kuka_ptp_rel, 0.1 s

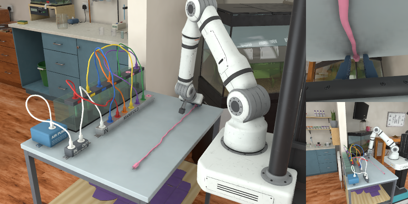R joints 31 38 132 -115 46 -8, 436 -365 16, 0 -77 -64, 100 0 0, 26. Torso joints 492. Camera -60 984 671, 44 -79 -42, -87 -50 2

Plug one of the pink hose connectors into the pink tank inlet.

PTP_REL {A1 0.04, A2 0.03, A3 0.11, A4 -0.35, A5 0.02, A6 0.54}
GRIP(0.1)
